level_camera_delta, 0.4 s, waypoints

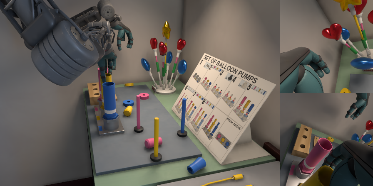R -141 319 937, -2 100 1, 12 -1 99, 38, tips 15 20 124, 24 73 125, 7 72 125, -10 42 56. L -84 270 1288, 0 100 -1, -63 -1 -78, 56, tips 15 -11 125, 23 -82 126, 6 -83 125, -10 -40 66. Base. Camera 1285, 0 38 92, 100 1 0

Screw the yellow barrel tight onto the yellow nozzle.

R501500501501600500486t502519496i499491498m500491497r500499500 L500500500500500500501t500500500i500500500m500500500r500500500 B500500500
